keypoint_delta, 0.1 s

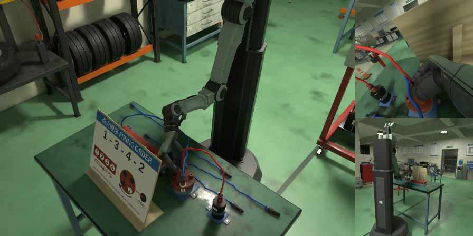R 7 990 853, 56 58 -59, -76 9 -64, 2, tips 20 42 148, 23 72 150, 8 54 76, -14 51 67. Base. Camera 1920, -1 64 77, 100 1 0

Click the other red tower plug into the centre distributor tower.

R505499500489509498496507504t503529488i504471487r500499501 B500500500
